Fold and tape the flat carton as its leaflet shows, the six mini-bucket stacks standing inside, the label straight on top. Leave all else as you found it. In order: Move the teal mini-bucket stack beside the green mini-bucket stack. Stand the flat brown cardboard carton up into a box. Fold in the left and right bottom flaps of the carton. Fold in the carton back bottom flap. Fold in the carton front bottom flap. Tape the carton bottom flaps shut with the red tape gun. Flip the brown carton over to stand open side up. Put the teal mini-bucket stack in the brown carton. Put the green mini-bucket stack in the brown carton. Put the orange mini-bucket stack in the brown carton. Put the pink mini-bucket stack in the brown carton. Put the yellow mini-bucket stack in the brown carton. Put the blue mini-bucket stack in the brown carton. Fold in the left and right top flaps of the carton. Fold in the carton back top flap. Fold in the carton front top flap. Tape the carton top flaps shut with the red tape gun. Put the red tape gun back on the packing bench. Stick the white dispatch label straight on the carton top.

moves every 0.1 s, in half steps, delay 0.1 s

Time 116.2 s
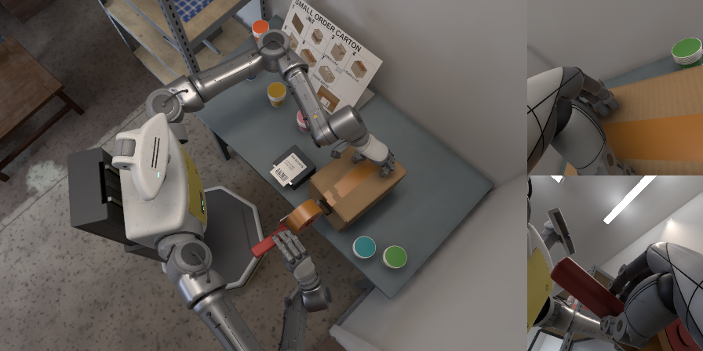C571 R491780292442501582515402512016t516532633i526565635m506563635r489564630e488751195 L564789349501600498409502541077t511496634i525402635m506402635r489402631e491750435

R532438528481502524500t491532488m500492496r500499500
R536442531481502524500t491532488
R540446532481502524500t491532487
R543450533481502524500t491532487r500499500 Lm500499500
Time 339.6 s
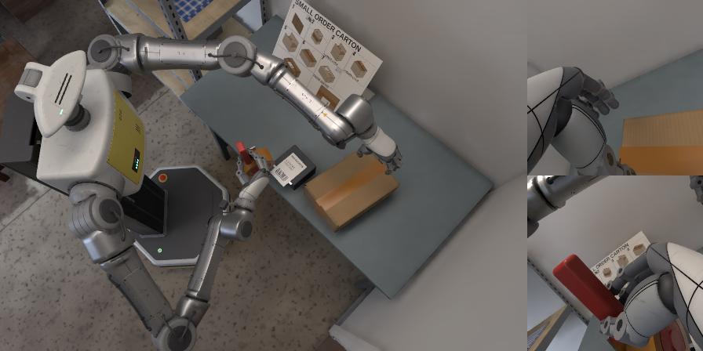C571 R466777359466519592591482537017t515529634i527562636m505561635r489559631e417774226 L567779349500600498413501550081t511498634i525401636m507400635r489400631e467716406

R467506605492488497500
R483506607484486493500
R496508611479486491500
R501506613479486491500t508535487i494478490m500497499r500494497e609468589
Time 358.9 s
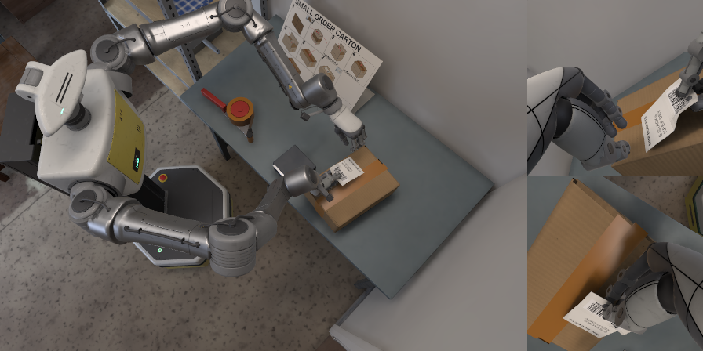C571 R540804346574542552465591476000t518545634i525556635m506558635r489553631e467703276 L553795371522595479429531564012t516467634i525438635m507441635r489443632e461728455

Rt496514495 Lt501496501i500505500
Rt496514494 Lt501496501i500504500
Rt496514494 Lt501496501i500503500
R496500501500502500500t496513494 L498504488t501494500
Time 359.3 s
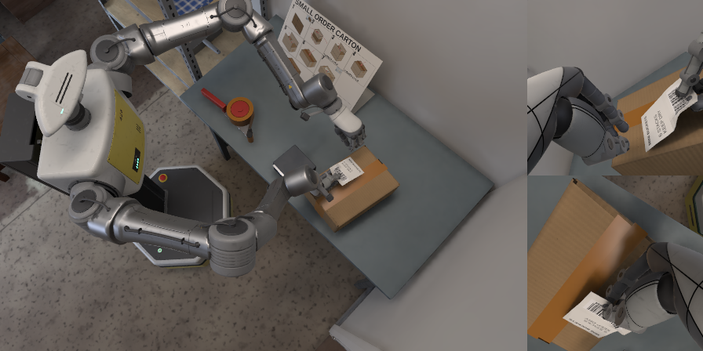C571 R540804346574542552465591476000t518545634i525556635m506558635r489553631e467703276 L553795371522595479429531564002t516463635i525444636m507445635r489445632e461728455

R496502501t496513495 L503516464t501493500
R496506501500502500500t496513495 L507524446t501495498i500502499
R497506499500504500500t496514495 L509528439t501487495i498507497m500503498
R497504499t496514495 L506526448t502481492i497511495m500505497
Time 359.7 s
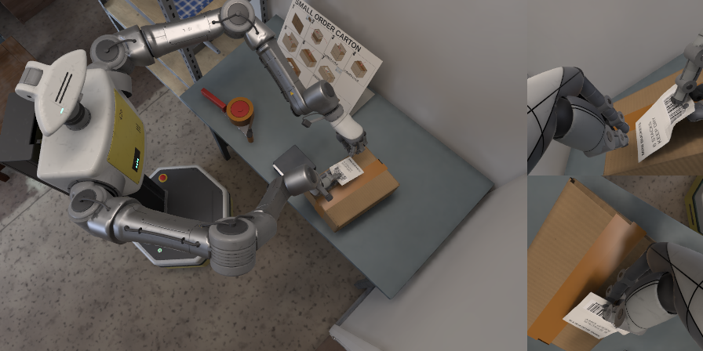C571 R540804346575542551465591476000t518545634i525556635m506558635r489553631e467704276 L554799365522595479429531564000t517457635i525445636m507445635r489445632e463731449

Rt496514495 L501518474t502481492
Rt496514495 L498516494t501491497i499506498m500502499
Rt496514495 L496522501t500499499i500502499m499500500
Rt496514495 L496528501
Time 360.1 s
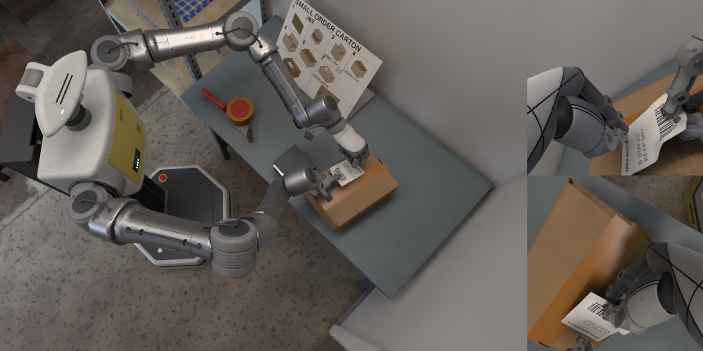C571 R540805346575542550465591477000t518545634i525556635m506558635r489553631e467705276 L555804358522595479429530564000t518454633i524445635m507447634r489445632e465736443

Rt496514495 L498530501t500499499i500502499
Rt496514495 L496528501
Rt496514495 L496520501
R496498501t495514494 L496512500
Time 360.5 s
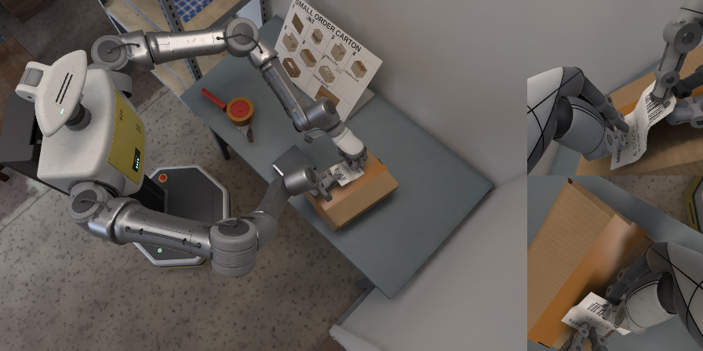C571 R540805346575543550465591477000t518545634i525556635m506558635r489553631e467705276 L555810358522595479429531564000t518456633i525445635m506446634r489445632e464742442

Rt495514494 L496510500t501494499i499504499m500501500
Rt495514494 Lt503483494i497511496m500505498
Rt495514495 Lt506473487i496518492m500508496
Rt495514495 Lt506473485i496518491m500509495
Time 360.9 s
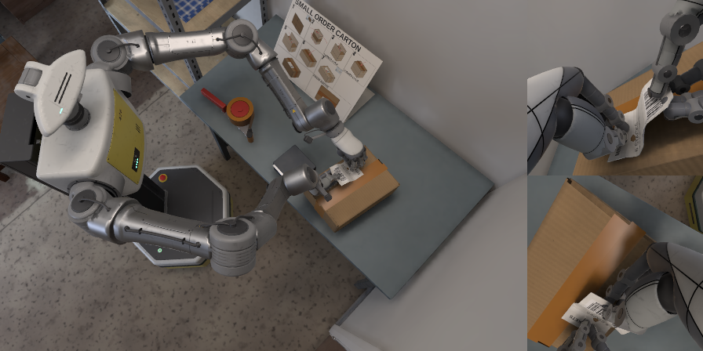C571 R540805346575542550465591476000t518545634i525556635m506558635r489553631e467705276 L555811359523595479429531564000t518453633i525444636m506446635r489445632e464743442

Rt497508497i499496498m500498499 Lt505477487i498518491m499507496
Rt500501500i500499500m500499500 Lt503485492i504514494m499504498
Rt500499500i500501500m500501500r500501500 Lt501494496i505508497m500501499
Rm500501500 Lt500503500i506503500m501498501
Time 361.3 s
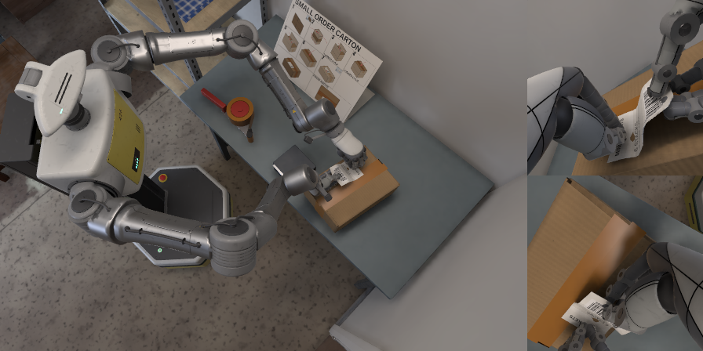C571 R540805346575542550465591477000t518544634i525557635m506558635r489553631e467705276 L555811359522595479429531564000t518452632i519442636m505449634r489445632e464743442

Rt500499500i500501500m500501500r500502500 Lt500501500i500504499m501498501
Ri500502500m500502500r500502500 Lt502488495i498512495m500503499
Rt499495500i500505500m500504500r500505500 Lt505476489i496519491m499507497
Rt499492500i501513501m500508500r500508499 Lt505474488i496519491m499507496
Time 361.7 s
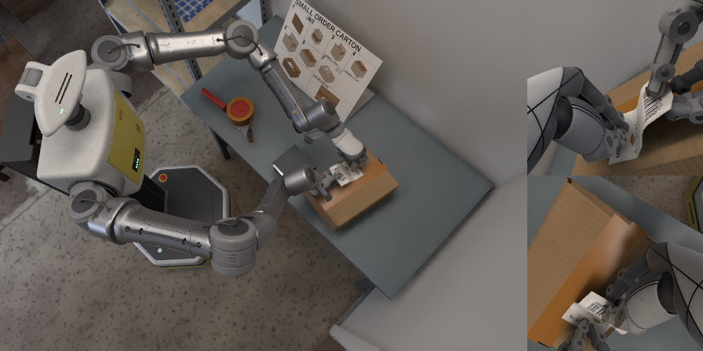C571 R540805346575542550465591477000t517543634i525558635m506560635r489555631e467705276 L555811358523595479429531564000t518452631i525444636m506448634r489445632e464744442

Rt498489500i501517500m500510500r500512500 Li496519491
Ri500515499r500509500 Lt505476488i500522490
Ri499508499m500505500r500509501
Ri499499500
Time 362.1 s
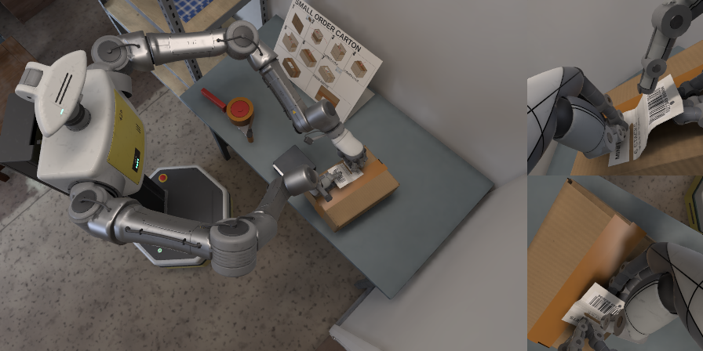C571 R540805346575542550465591477022t516533634i526574635m506569635r489566631e467705276 L555812358523595479430531564000t519448630i526442636m505451632r489445632e464744441

Rt500499500i500495501 Lt502477488
Lt502477489
Ri500497500m501503501 L490500497t503484493i496517493m501501500
L480496488t502492496i497512495m501499501
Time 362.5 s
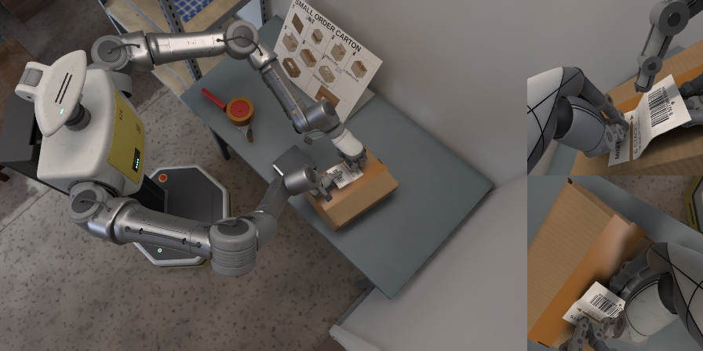C571 R540805346575543550464590476024t515531634i525572636m506570635r489571631e467705276 L555812358523595479430531564000t519448631i526442636m505451632r489445632e464744442

L476500481t501494497i497512496
L484514487t504483491i494518492m500502499
L488522492t505477487i494521490m499504498
hold
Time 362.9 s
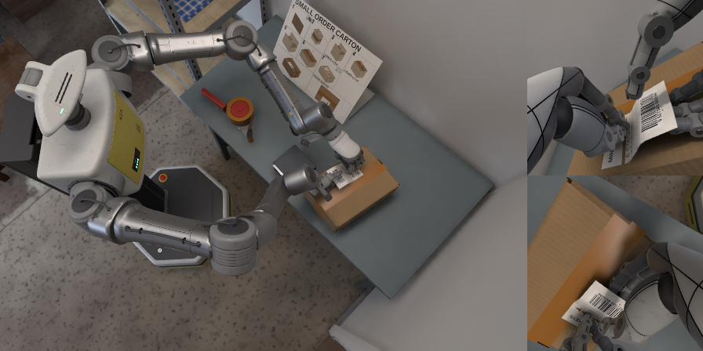C571 R539805346575543550464590476024t515531634i525571635m507571635r489571631e467705276 L553811356523595479429531563000t519449631i527442637m506451632r489445632e463746443

Rm499501500 Lt502477488i494522490
Lt502478489
Rm499500500 Lt505479488i495521490
L495520498503500501500t503485491i496518492m501500500
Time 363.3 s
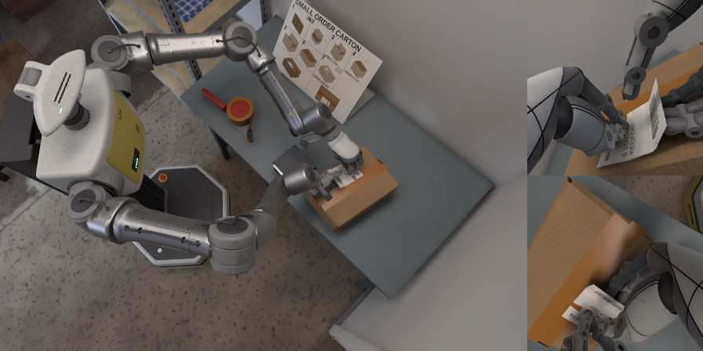C571 R539805346575543550464590476025t515531634i525572636m507572636r489571631e467705277 L552812356523595478430532563000t519447631i526442637m505453631r489445632e463747443

Lt501494496i498515495m501500502r500504500
Lt502489494i499516494m501498502r500499500
R495500498 Lt503488494i496517493m500498501
R489498494 Lt503486493i495517493m500498501
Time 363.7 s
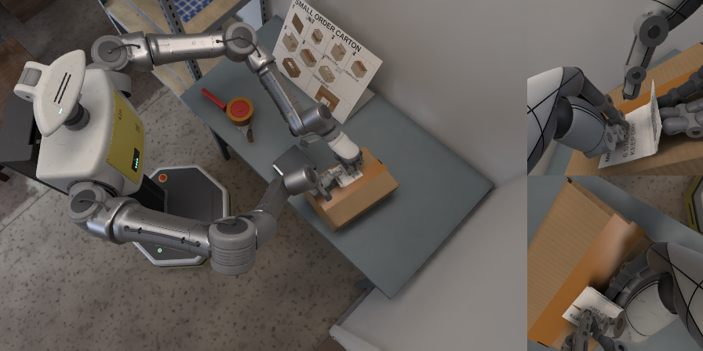C571 R539805346575543550464590476024t515531634i525571635m506571636r489571631e467705277 L552812356524595478430532563000t519448630i527442637m506454631r489447632e463748442

R480496486m500501500 Lt503485493r500499500
R470492477 Lt503484492i495518492
R462486468m500499500 Lt504483492i495519491m500500501
R457474456 Lt503485492i496518492
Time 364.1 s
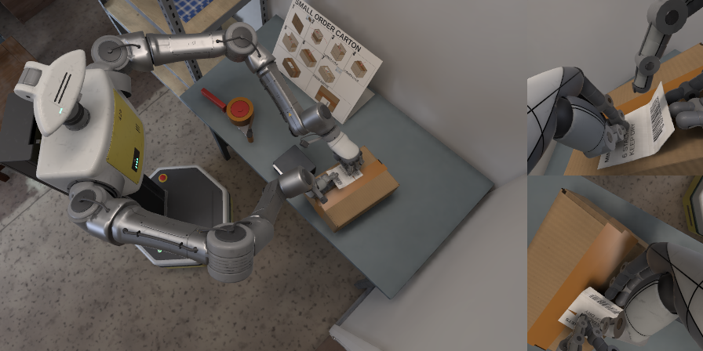C571 R535804344575543550465590476024t515531634i525571635m506572636r489571631e466705272 L552812355524595478430532563000t519447630i526441637m506453631r489444632e463748443

R455462449 Lt501493497i499514495m500497502
R453450439 Lt500502500i500508498m501495503
R455448440 Lt499508502i500504499m501493504
R463456450
